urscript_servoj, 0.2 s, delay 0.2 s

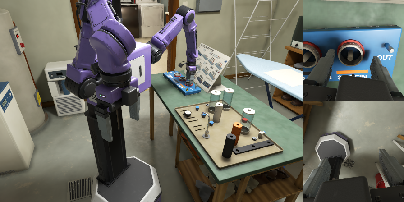R joints 170 -14 -35 100 47 -96 -8, 419 -382 417, 0 0 -100, 0 -100 0, 94. L joints 156 39 -72 109 35 -35 -46, 149 643 78, 0 0 -100, 69 -72 0, 70. Torso joints 725. Base. Camera 723 -674 736, -50 70 -51, 82 58 -1
servoj([2.9605, -0.2510, -0.6073, 1.7488, 0.8168, -1.6678, -0.1368]) # right
rq_move(0) # right
servoj([2.7160, 0.6877, -1.2590, 1.8974, 0.6097, -0.6029, -0.8115]) # left
rq_move(65) # left
set_torso([0.725])
set_base([0.000, 0.000, 0.0000])

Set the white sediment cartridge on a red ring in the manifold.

servoj([2.6629, 0.4008, -1.1073, 2.0091, 0.6487, -0.7210, -0.5681]) # left
set_base([0.000, 0.000, 0.0001])
